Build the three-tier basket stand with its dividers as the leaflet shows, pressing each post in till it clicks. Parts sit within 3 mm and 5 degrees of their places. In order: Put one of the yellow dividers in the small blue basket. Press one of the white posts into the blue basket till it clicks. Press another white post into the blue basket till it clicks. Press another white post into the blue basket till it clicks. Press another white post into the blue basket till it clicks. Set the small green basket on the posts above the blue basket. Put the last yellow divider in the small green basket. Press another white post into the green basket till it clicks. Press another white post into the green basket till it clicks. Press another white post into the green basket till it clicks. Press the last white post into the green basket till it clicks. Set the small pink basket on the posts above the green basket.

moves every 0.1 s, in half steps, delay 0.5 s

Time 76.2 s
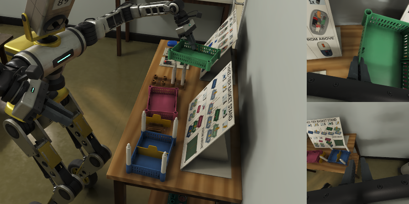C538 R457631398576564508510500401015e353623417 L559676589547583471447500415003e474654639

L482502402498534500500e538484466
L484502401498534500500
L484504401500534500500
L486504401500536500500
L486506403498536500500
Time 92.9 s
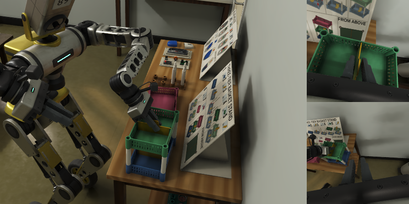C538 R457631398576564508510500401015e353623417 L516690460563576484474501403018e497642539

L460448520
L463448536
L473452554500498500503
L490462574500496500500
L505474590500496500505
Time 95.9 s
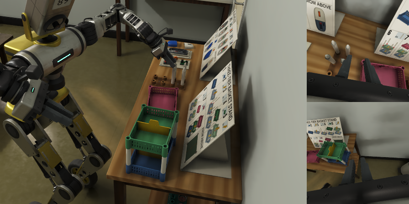C538 R457631398576564508510500401015e353623417 L537693581567574491487500401032e459659646

L506512497
L512528496
L516544496
L516550496
L512552498
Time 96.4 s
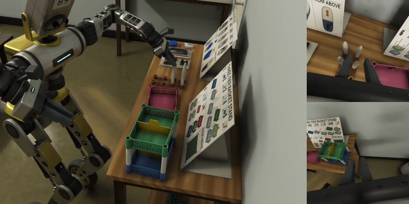C538 R457631398576564508510500401015e353623417 L539696587567574491487500401032e455660647

L508550497
L504540497
L502530500
L500516500
hold
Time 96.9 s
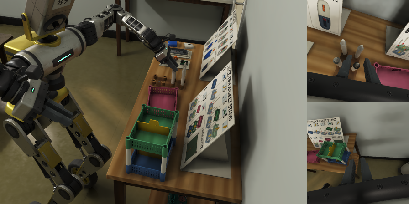C538 R457631398576564508510500401015e353623417 L542705586567574492487500401032e459659646

hold
L500500500500500500468
hold
hold
hold
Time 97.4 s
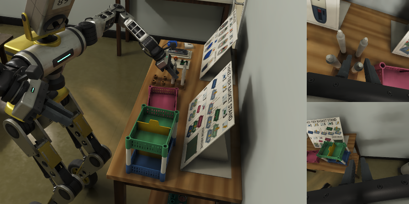C538 R457631398576564508510500401015e353623417 L543714586567574491487500401032e461658645

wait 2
L500482500
L500464500
L497458494
L496460484
L490460461
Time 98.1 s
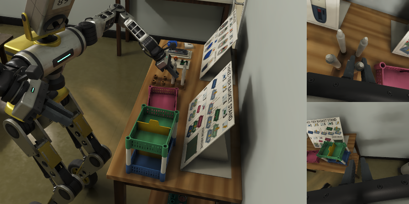C538 R457631398576564508510500401015e353623417 L543714586567574491487500401016e461658645

L487460437500504500500
L484456417500508500500
L482450404500512500500
L485446397500514500500
L487448397500514500500
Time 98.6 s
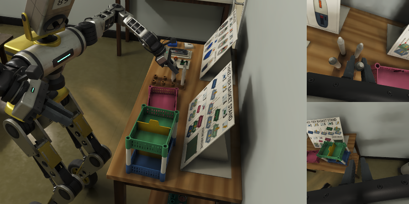C538 R457631398576564508510500401015e353623417 L542704584567574492487500401016e462658645

L491450396500516500500e572464439
L493450396500518500500
L495450396500518500500
L495456392498520500500
L497458391498520500500
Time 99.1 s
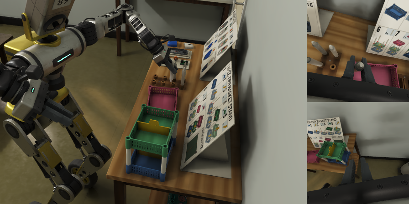C538 R457631398576564508510500401015e353623417 L538692560566574485478500402016e480654634

L497460391500520500500
L498462389500520498500e537464416
L498466387500522498500
L496468387500522500500
L496474387498520500500
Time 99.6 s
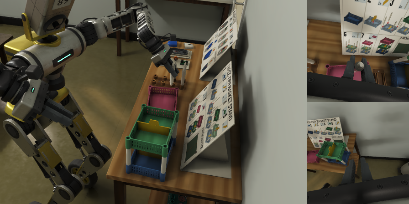C538 R457631398576564508510500401015e353623417 L536679531562574475462500407016e496644615

L494478388498520500500
L494480386498520498500
L492482386500518498500e501484407
L490486386500518500500
L488490387500518500500
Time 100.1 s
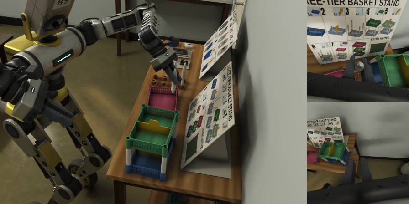C538 R457631398576564508510500401015e353623417 L535670501556574464445501416016e504636591

L488494385498516498500
L484498385498514498500
L482500387498514498500
L481504392500510498500
L481506398500506498500
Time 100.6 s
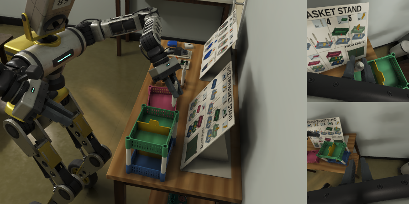C538 R457631398576564508510500401015e353623417 L533665471549574455432500427016e504634565

L482506414
L485508437
L493518467
L501526490
L504518499
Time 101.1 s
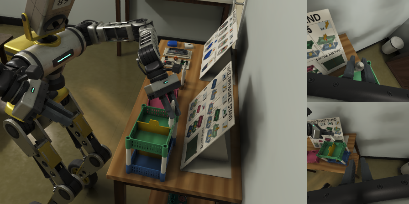C538 R457631398576564508510500401015e353623417 L528665441543574449424500435016e495636537

L502508502
hold
hold
hold
L498502502500500502500
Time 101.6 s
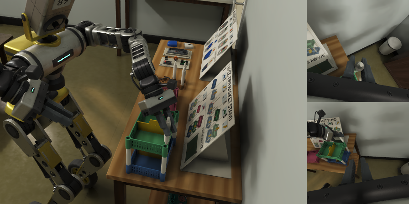C538 R457631398576564508510500401015e353623417 L525670429544574448423501436016e489639528

L495506505
L496510503
L500510502
L500510500
L500510500
L500512500
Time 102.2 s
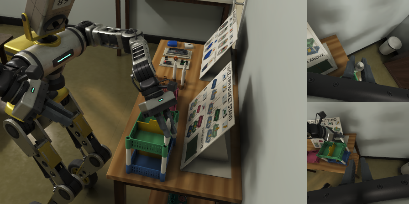C538 R457631398576564508510500401015e353623417 L525671430543574448423500436016e490640529

L500512500
L500512500
L500512500
L500512500
L500516500
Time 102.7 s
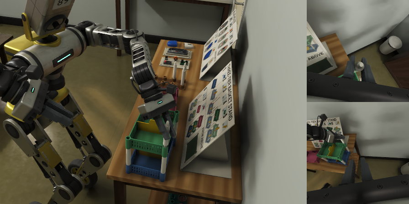C538 R457631398576564508510500401015e353623417 L525674430543574448423500436016e490641529

L500520500
L500526500
L500530500
L500534498
L502502498500500500500
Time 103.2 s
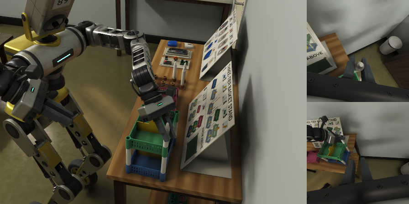C538 R457631398576564508510500401015e353623417 L525675430543573448423500436016e491642530

L502502498502500502500
hold
L498502500
hold
hold
L500502500500500502510
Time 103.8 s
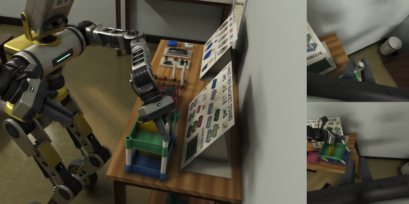C538 R457631398576564508510500401015e353623417 L525675430544573448423500436016e491642530

hold
hold
L498498500
hold
L495490507
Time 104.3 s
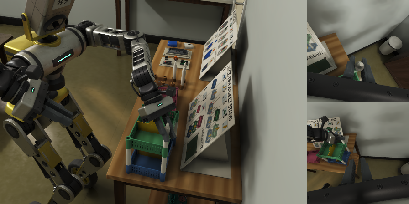C538 R457631398576564508510500401015e353623417 L525675430543573448423500436016e491642530

L488480516
L481470525
L476464534
L473472552
L472486573502496500500
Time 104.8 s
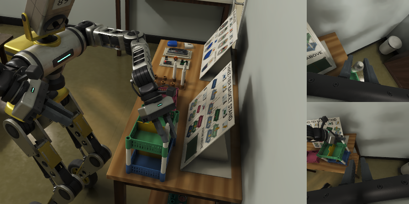C538 R457631398576564508510500401015e353623417 L524675430543574448423499436026e491641530

L475502592502492502500
L478512604502488502503
L485520609502486502500
L489522611500484502500
L496520612500482502500
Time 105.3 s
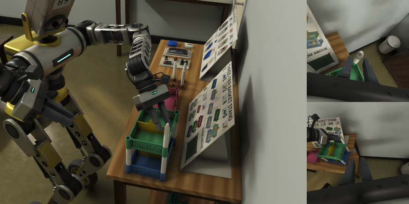C538 R457631398576564508510501401015e353623417 L518668440543574448423499436026e497635542

L502518615502480502500
L508516614502480502500e504498588
L512514613502480502503
L518512615502478502500
L522510614502478502500
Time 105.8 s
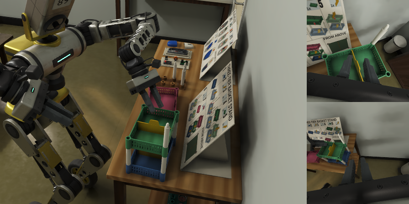C538 R457631398576564508510501401015e353623417 L514671468549574453432499427029e505634566

L526508613502478502500
L528506613502478502500e475512592
L530506613502478502500e469516591
L532508611502478502500e464524590
L534510610502478502500e458526587
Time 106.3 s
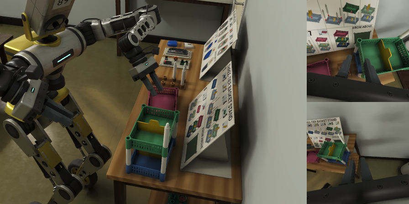C538 R457631398576564508510501401015e353623417 L517675498556575464446499416032e504636591

L532512611502478502500
L532514611500478502500
L530516609500478500500
L528520609502480500500
L527522607502482502500
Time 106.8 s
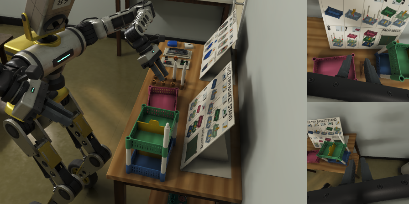C538 R457631398576564508510500401015e353623417 L524677528561576476464499407032e495641616

L525526608500482502500
L523530608500484500500
L521534608502484500500
L521536606502486500500e428530532
L518538596500492500500e429528528
